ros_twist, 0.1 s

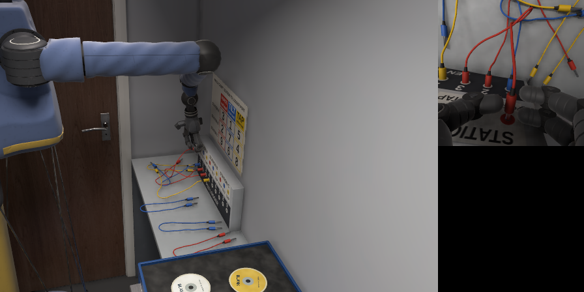R 788 34 164, 12 -1 -99, 7 100 -1, 19, tips 0 -21 159, 15 20 160, -15 20 160. Base. Camera -64 -1661 1144, 45 77 -45, 88 -48 6

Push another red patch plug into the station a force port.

twist: {linear: {x: -0.053, y: 0.011, z: -0.011}, angular: {x: 0.03, y: 0.13, z: -0.30}}
gripper: {position: 0.019}
thumb: {thumb_x: 0.000, thumb_y: 0.000, thumb_z: 0.000}
index: {index_x: 0.000, index_y: 0.000, index_z: 0.000}
middle: {middle_x: 0.000, middle_y: 0.000, middle_z: 0.000}
cmd_vel: {linear: {x: 0.000, y: 0.000}, angular: {z: 0.00}}
